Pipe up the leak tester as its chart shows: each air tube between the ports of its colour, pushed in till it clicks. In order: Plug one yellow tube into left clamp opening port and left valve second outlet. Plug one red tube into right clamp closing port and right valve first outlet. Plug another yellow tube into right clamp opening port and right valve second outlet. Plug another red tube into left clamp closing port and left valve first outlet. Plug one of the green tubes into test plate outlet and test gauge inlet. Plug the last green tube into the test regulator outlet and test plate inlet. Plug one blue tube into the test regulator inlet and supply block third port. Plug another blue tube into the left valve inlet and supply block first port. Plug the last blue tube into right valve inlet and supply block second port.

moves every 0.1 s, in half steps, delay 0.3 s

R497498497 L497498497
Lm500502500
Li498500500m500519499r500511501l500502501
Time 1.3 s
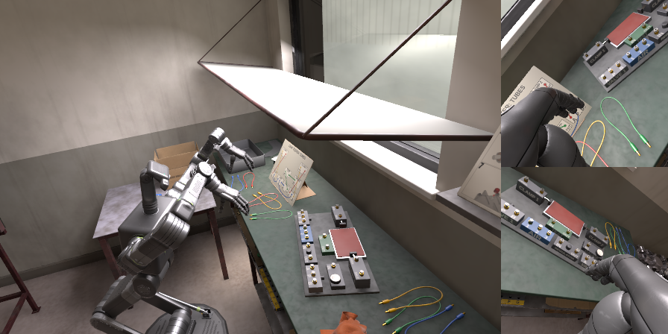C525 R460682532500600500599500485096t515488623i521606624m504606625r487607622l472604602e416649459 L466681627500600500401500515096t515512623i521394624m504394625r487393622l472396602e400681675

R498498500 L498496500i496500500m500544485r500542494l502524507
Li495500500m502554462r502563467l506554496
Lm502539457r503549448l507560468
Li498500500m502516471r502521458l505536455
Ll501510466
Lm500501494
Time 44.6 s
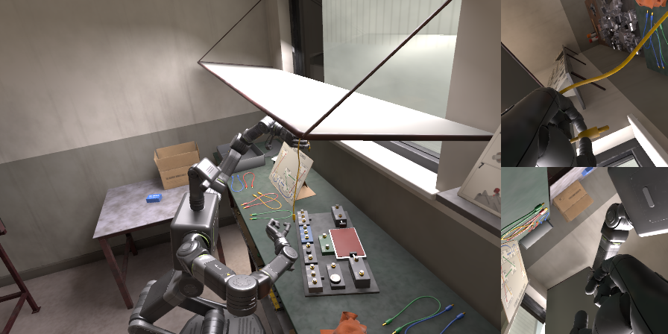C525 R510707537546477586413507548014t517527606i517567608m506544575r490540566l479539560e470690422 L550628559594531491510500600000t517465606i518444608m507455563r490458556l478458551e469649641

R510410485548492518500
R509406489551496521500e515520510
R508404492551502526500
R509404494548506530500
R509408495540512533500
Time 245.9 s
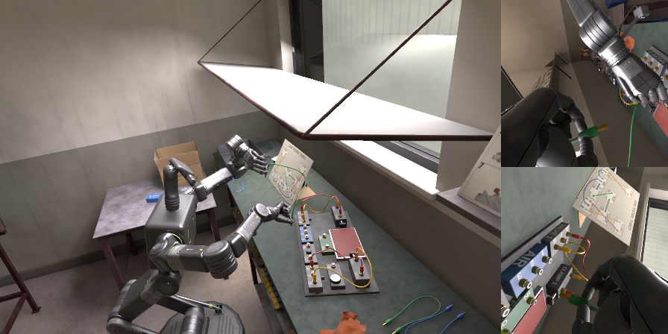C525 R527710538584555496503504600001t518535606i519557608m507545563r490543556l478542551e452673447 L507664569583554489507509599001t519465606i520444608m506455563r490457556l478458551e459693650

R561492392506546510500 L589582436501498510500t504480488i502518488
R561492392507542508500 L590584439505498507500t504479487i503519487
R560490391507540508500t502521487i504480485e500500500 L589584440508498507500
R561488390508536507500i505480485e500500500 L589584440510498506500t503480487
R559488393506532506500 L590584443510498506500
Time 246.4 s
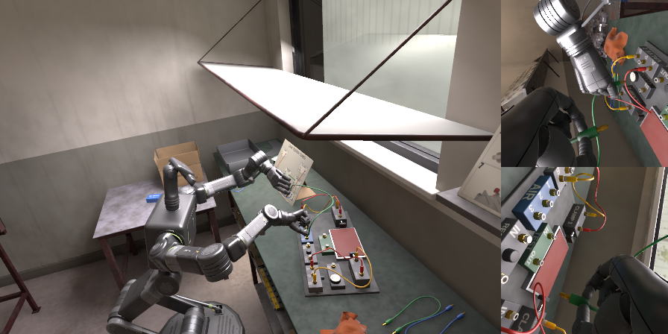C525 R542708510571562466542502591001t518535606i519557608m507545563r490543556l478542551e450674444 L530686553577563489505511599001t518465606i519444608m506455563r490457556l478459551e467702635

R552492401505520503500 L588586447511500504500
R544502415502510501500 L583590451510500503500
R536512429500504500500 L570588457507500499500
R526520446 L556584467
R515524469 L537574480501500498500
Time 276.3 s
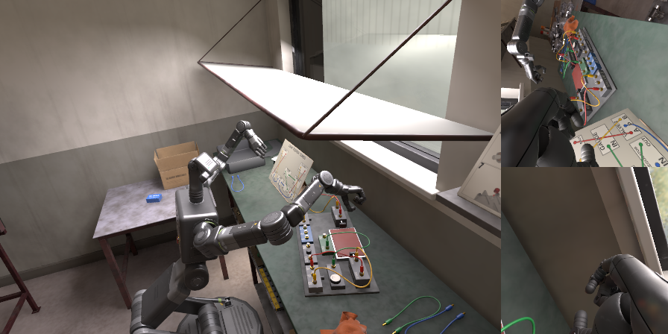C525 R594698533537588471584482551013t518527607i517567608m506544575r490540566l479539559e503671477 L498686673553585505491500600014t517473606i517433608m506457574r490460567l479461560e422699691

R510514430517522502500
R514516412523532503500
R513518402528538504500e486518460
R512522398530542505500e487516464
R512522396530544505500e486514466
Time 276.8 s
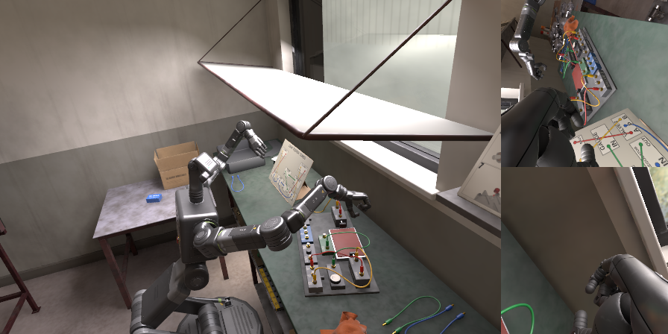C525 R596701520531592476591478535013t518527607i517567608m506544575r490540566l479539559e501674470 L498686673553585505491500600014t517473606i517433608m506457574r490460567l479461560e422699691

R511522401530546505500
R509522403532548503500
R506522408531548501500
R504522406531548501500
R501526409529548499500
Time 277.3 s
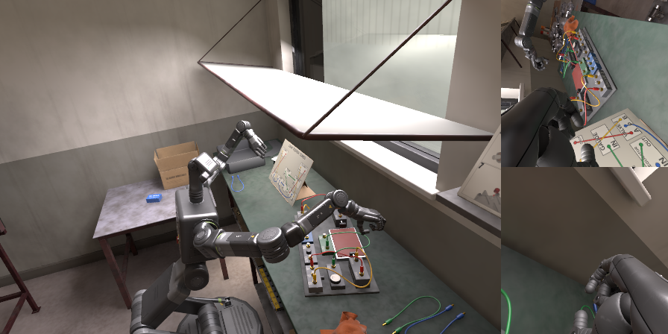C525 R599707496521597491597479492013t518527607i517567608m506544575r490540566l479539559e498678462 L498686673553585505491500600014t517473606i517433608m506457574r490460567l479461560e422699691

R497528410527548500500e490516478
R493532411526548498500e488514476
R487538411526550496500e481516472
R477550407526550496500
R471556406525550494500
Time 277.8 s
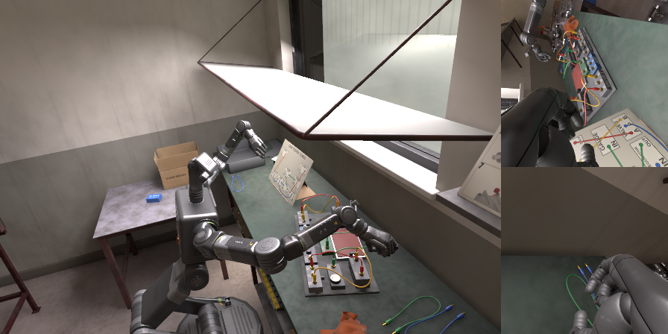C525 R600714474521597508585486449013t518527607i517567608m506544575r490540566l479539559e494683455 L498686673553585505491500600014t517473606i517433608m506457574r490460567l479461560e422699691

R462568404523548492500
R459574407521546493500
R460574419517538494500
R466568434511530493500
R474562451505518497500
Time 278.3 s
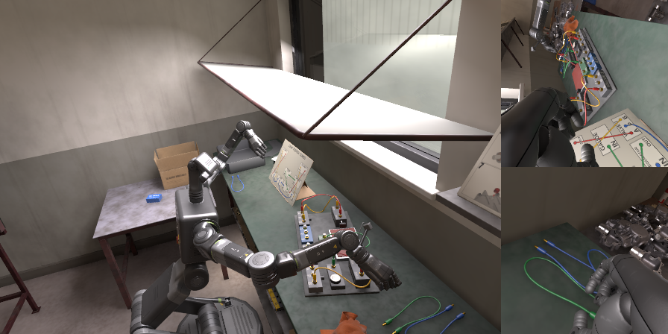C525 R593730450532593517555496417013t518527607i517567608m506544575r490540566l479539559e486691444 L498686673553585505491500600014t517473606i517433608m506457574r490460567l479461560e422699691

R482554467
R489542480
R493530489e495504497
R495514497e500498500
Re502496501
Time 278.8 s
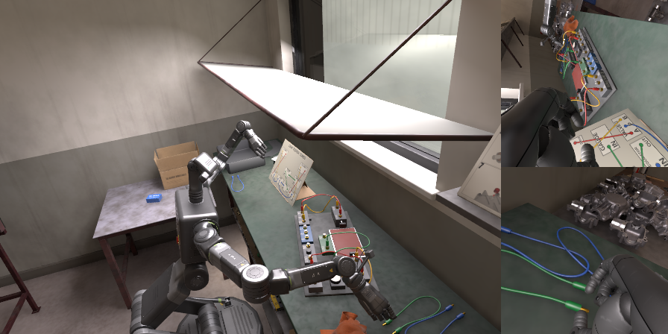C525 R587745439536592517543500410013t518527607i517567608m506544575r490540566l479539559e481697439 L498686673553585505491500600014t517473606i517433608m506457574r490460567l479461560e423699691

hold
hold
R498498500
hold
hold
R499498502
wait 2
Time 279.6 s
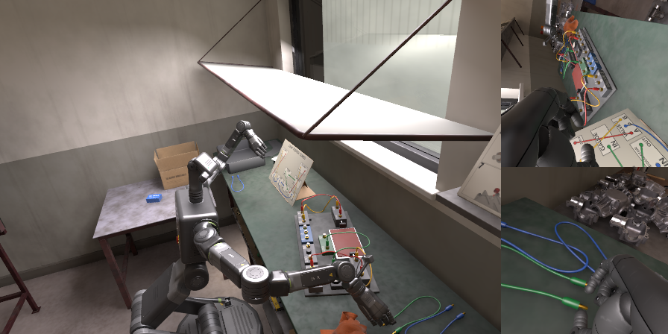C525 R587748438536592517543500410013t518527607i517567608m506544575r490540566l479539559e480696439 L498686673553585505491500600014t517473606i517433608m506457574r490460567l479461560e422699691

hold
R504500501
R515504501500498498500
R521512503500496498500
R523518503500494500500
R517522502
R510524500500498500500
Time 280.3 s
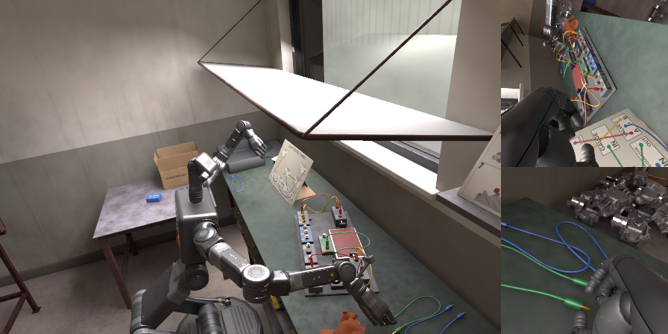C525 R589749439537591517544500410013t518527607i517567608m506544575r490540566l479539559e483697441 L498686673553585505491500600014t517473606i517433608m506457574r490460567l479461560e422699691

R506522501
R502520500
R500516502
R498514500t500503499i500498500
R498516500t500505500i500496501
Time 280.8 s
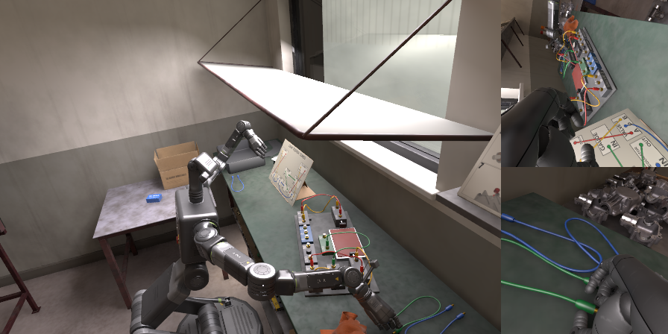C525 R593754439536592518546500411013t518527607i517567608m506544575r490540566l479539559e486698443 L498686673553585505491500600014t517473606i517433608m506457574r490460567l479461560e422699691

R498516499
R500516498i500497501
Ri501495501
Rt500502500i501495500
R496506501t500503500i501495500
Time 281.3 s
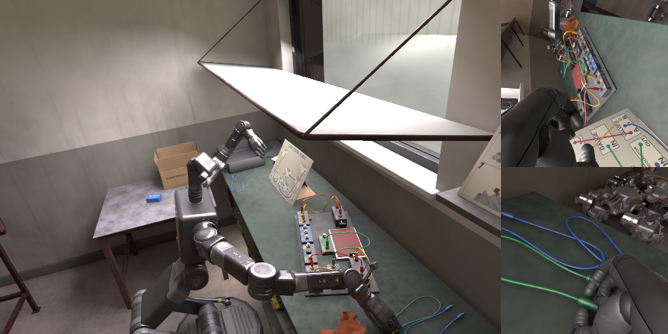C525 R593757439536591518546499411007t518532607i518563608m506543573r490540566l479539559e486699444 L498686673553585505491500600014t517473606i517433608m506457574r490460567l479461560e423699691

Rt500503500i500500499
R498508500t500499499i500499499
Rt500506496i501491495m500500501r500500498l500500499
Rt501514491i503483490m500500498r500500497l500500498
R498498499t502520488i504480487m500500497r500500497l501500497
